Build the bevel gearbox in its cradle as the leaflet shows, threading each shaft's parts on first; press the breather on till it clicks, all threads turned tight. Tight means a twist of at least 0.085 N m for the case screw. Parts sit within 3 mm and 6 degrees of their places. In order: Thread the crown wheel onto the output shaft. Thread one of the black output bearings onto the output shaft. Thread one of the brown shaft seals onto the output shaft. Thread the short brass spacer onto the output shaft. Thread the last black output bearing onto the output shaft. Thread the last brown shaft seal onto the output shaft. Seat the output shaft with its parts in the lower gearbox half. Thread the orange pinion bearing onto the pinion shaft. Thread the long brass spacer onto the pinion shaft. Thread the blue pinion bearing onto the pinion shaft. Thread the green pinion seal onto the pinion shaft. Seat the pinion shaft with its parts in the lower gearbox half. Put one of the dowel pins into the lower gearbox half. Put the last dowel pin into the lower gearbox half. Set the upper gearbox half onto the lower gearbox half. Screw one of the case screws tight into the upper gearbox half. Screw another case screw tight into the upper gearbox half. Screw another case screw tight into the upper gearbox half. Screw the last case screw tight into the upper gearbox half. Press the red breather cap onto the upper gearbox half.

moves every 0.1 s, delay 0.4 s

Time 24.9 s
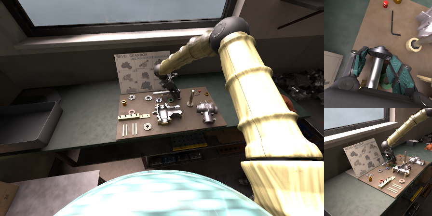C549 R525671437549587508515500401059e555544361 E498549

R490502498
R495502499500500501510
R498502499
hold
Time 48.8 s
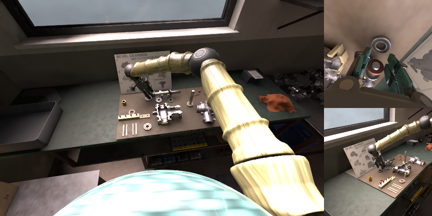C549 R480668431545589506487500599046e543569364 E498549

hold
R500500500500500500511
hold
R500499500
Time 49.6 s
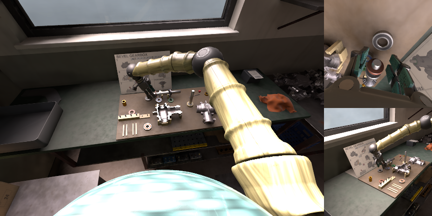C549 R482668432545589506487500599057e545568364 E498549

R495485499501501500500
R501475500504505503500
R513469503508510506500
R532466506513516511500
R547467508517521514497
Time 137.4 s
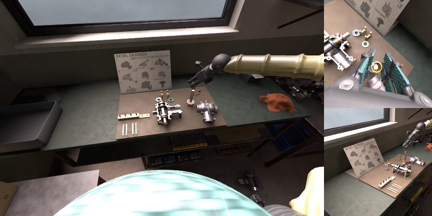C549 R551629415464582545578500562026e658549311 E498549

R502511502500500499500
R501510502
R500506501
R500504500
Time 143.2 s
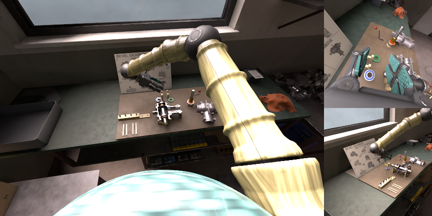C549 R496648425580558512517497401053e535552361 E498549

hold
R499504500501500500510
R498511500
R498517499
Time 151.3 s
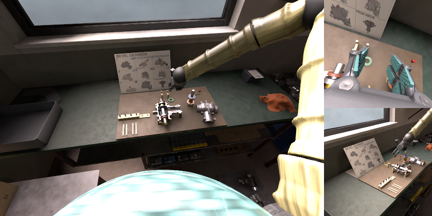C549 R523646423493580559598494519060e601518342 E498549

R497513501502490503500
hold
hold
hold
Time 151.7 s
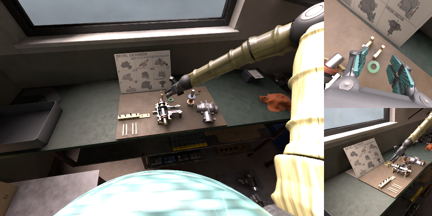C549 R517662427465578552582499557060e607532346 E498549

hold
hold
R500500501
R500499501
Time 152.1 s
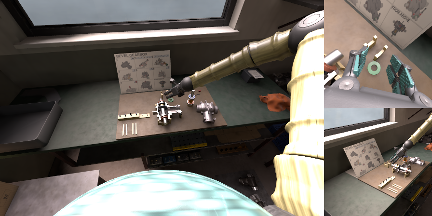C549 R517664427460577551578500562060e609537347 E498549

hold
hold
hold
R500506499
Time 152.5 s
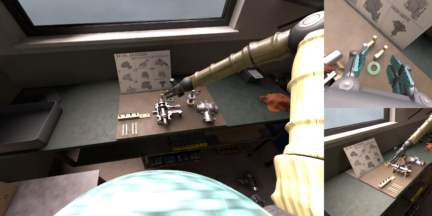C549 R517664427460577550578500562060e609537347 E498549

R500512499
R500516499
R500518499
R500515500
R499509500
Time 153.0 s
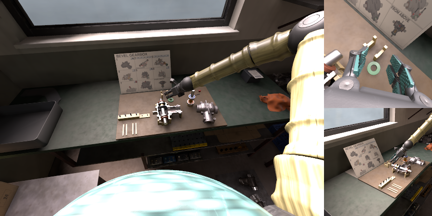C549 R517665427460577550578500562060e610538347 E498549

R499503500
hold
hold
R500500499500500500471
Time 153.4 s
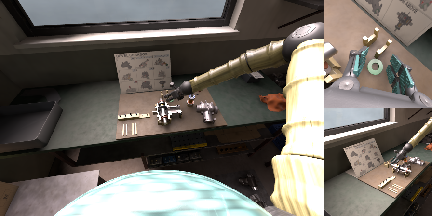C549 R517672427460577550578500562060e611545348 E498549

hold
hold
hold
hold
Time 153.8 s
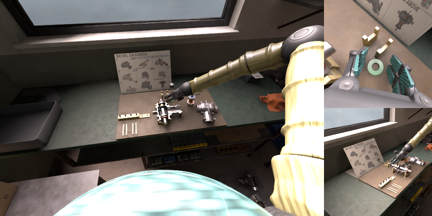C549 R517673427460577551578500562060e612546349 E498549

hold
R503494496
R507486491500501500500
R511476489500506500500
R513467488500512500500
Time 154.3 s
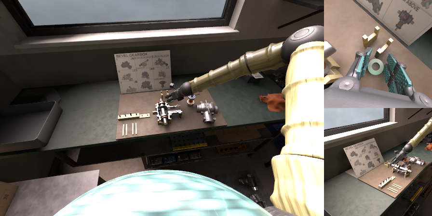C549 R517673427460577551578500562043e612546349 E498549

R514460492500522499500e511475486
R514454496500530499500e503473489
R515452498500534499500e497472491
R518454497500535499500e492472493
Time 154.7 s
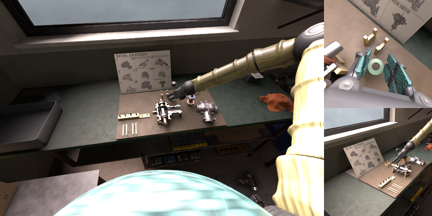C549 R521665423463576553582500557043e616543345 E498549

R524458495500536499500e490473494
R531465494500536499500e492477494
R539479491499536499500e494485496
R544491490499535499500
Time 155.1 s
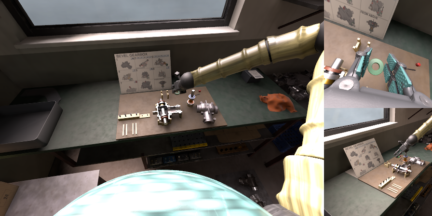C549 R529643421494576564600500509043e619529339 E498549

R539497492500529499500
R528499494500521499500
R514500496500511499500
hold
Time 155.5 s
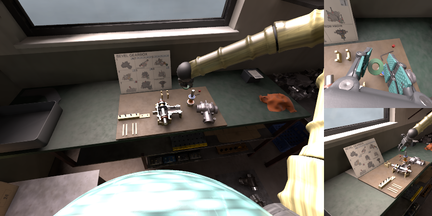C549 R543633418523577560593501463043e618523336 E498549

R500499500
hold
R500501500
R501507500
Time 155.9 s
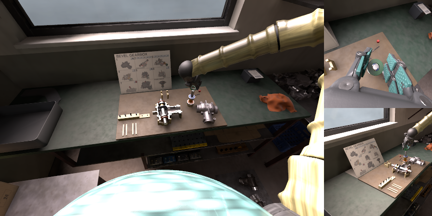C549 R553633415538577552581500441042e618522336 E498549

R502512501501500500500
R502511501
R501507500
R500504499
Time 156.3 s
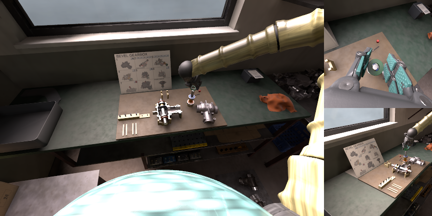C549 R554633415538577552581500441042e618522336 E498549

R499504499
R499505500
R500505500
R500504500
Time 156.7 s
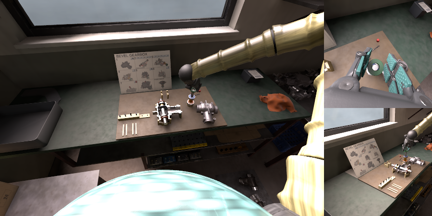C549 R554638415538576552581501441042e618525337 E498549

R500503500
hold
hold
hold
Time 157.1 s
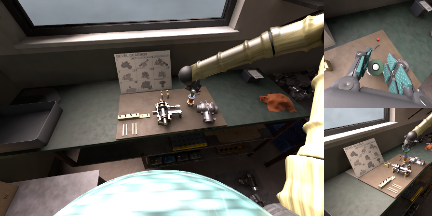C549 R554640415538576552580501441042e618526338 E498549

R499509499
R499518500
R500523500
R500522500
R500516499
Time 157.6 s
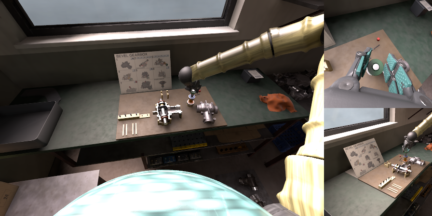C549 R554640416538576552581501441042e618527338 E498549

R499507500500500500510
hold
R500500500
hold
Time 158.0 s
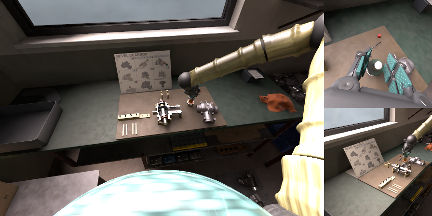C549 R554650416538576552580500441042e616532341 E498549

hold
hold
R499500499e507507499
Re516519498
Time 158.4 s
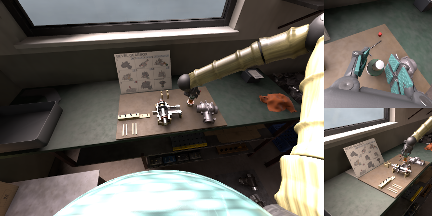C549 R554652416538576552580500441053e616533342 E498549

Re519526498
Re520528497
R499500500e519529497
Re517530497
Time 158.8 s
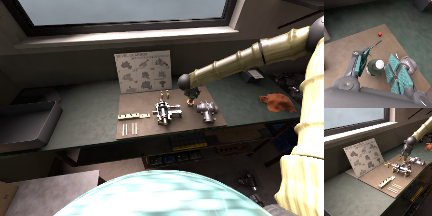C549 R554651415538576552580500441053e617534342 E498549

Re517530496
Re515530496
Re512524496
hold
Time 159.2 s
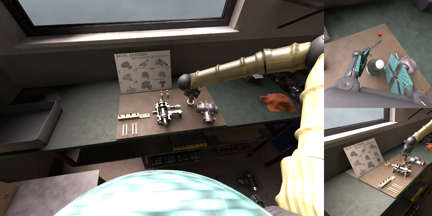C549 R554651415538576552580500440053e625546341 E498549

R499500500
hold
hold
hold
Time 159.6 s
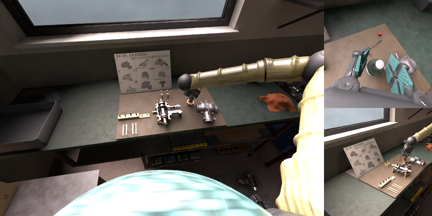C549 R554651415538576552580500440053e631558339 E498549

R495494493
R490488486
R486483480500498499500
R486481478499494497500
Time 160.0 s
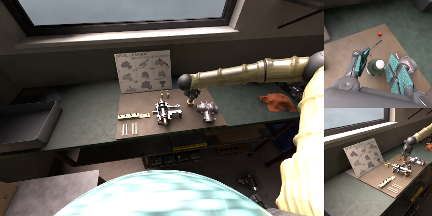C549 R554651416538576552580500440053e632559339 E498549

R493485484497485493500
R502490491496477488500
R507493494496473485500e512487488
R508493496497471484497
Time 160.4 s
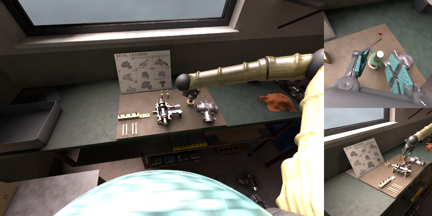C549 R550646409538576553582500443053e631556339 E498549

R508493496498471484500
R509494495498472483496
R509496495499473481500
R509497496500474480500
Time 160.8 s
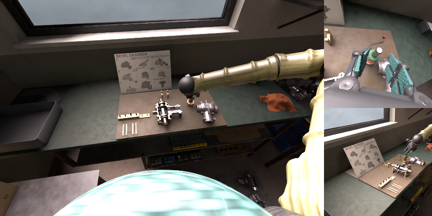C549 R551641405531572562595480475053e634550335 E498549

R508498496501475480500
R508500496501475479497
R508502497502476478500
R506502499503477477500
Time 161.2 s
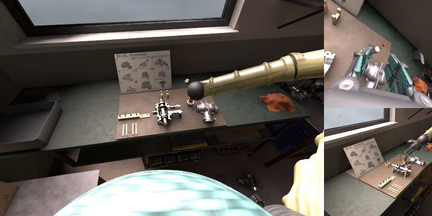C549 R555639403522566572587453516048e640543329 E498549

R505503500504478476500
R504503501504478476497
R503502501505479476500
R503502501506481475500
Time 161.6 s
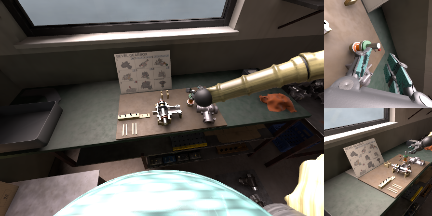C549 R558640402514558581556428542045e642537324 E498549

R501502501507482474500
R500502501507482473496
R499502500507483473500
R499501500508485473500
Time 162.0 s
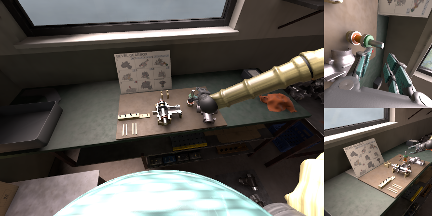C549 R560641402506547588509412547042e639530325 E498549

R498502500509486472500
R497502500510486471500
R496503499510488471500
R496503499510489471497
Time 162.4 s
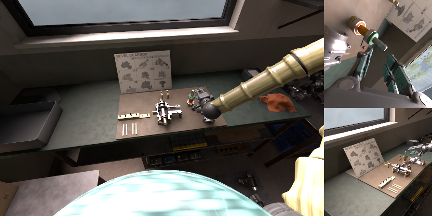C549 R560642402499536593461414533038e629524329 E498549

R495504498511490471500
R495504497512492471500
R494505497513493470500
R494506497512494471500
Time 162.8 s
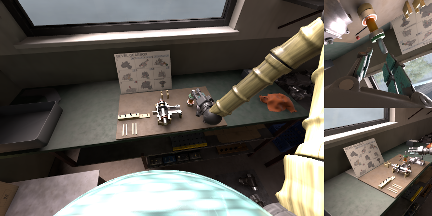C549 R559643402493523597423437509038e613520338 E498549

R495506497510496477500
R496504498508498484500
R498502499505499491500e489508506
hold
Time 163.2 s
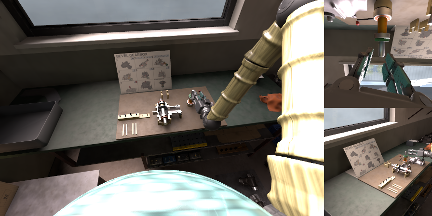C549 R557646400487509599402483488035e586523350 E498549

hold
R500500499
hold
Re518502497
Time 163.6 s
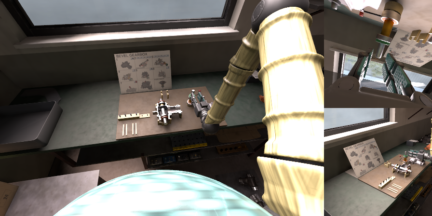C549 R556647400485503599401500485035e579526353 E498549

R500500500e536505494
Re542507492
Re541509491
R499500499e541510490
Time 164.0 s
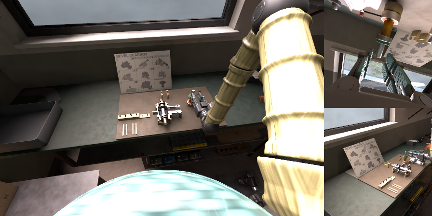C549 R555647400485503599401500485035e579527353 E498549

R499500499e541512489
Re540514488
R500501500499499500500e540515486
Re539516485
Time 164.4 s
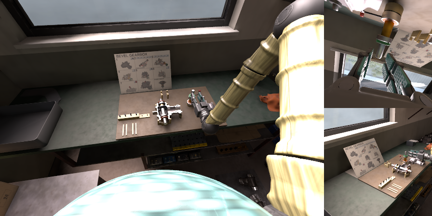C549 R556647400486503599401500486035e596530350 E498549

Re537518485
Re536520484
R499500499e534521484
Re531521484
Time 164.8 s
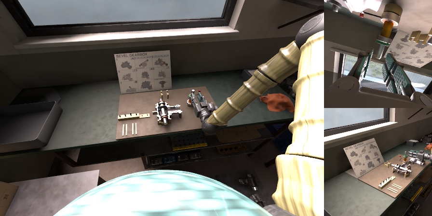C549 R555647400486504599401500486035e613536345 E498549

Re530523483
Re529524482
Re529524481
R499500499e526524482
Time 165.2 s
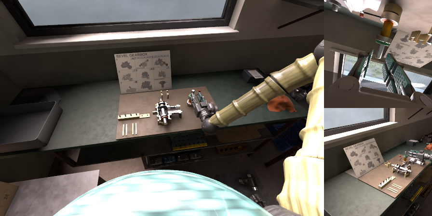C549 R555647400486504599401500486035e629545338 E498549

Re523525483
Re521525483
Re521523482
Re519524482
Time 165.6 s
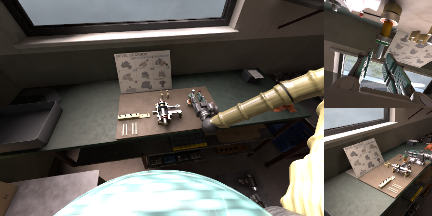C549 R556647400486504599401500486035e642554330 E498549

Re518524482
R499500500
Re514522485
hold
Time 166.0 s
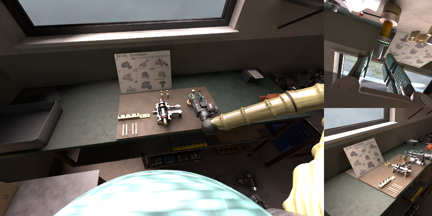C549 R556647400486504599401500486035e651565323 E498549

hold
hold
hold
R499500499500500501500
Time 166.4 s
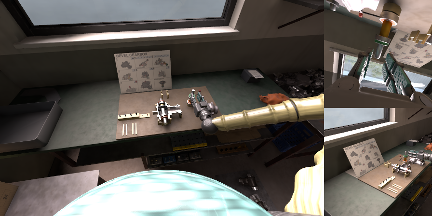C549 R556647400486504599401500486035e658576315 E498549

Re517536475
hold
hold
hold
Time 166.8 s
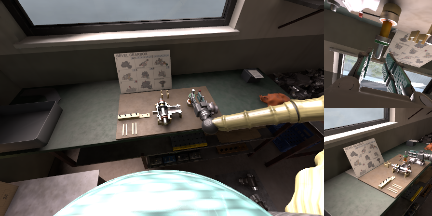C549 R556646400486504599401500486035e658576315 E498549

R496500508
R496500516
R496499522
R496499525
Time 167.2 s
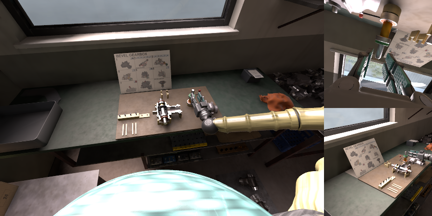C549 R555646400486504599401499486035e662585309 E498549

R495499520
R496500512
R499500505
hold
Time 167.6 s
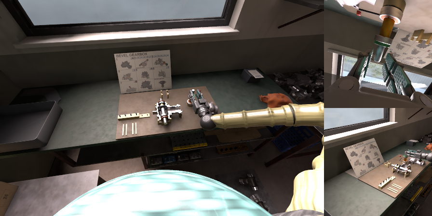C549 R554646407486503599401499486035e660584313 E498549

hold
R499500499500500500465
hold
hold
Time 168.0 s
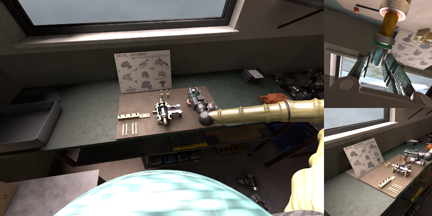C549 R553646412486503599401499486035e657583316 E498549

hold
hold
hold
R499498500
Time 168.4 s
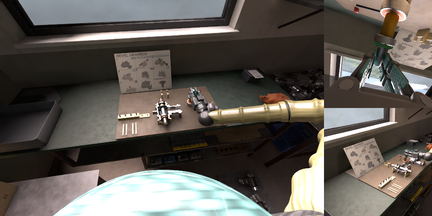C549 R553646412486503599401499486018e657583316 E498549

R499495500
R500489499500500502500e504498495
R500482499500500504500e507496492
R501476499499500509500e509495489
R503474499498501513500
R503474497497501518500
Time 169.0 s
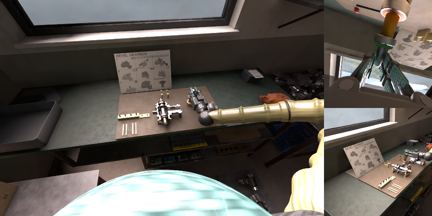C549 R553646412486504599401500486018e657583316 E498549

R503476495496501523500
R500481491496502525500
R497487488496502526500
R492494487496502526500e504513493
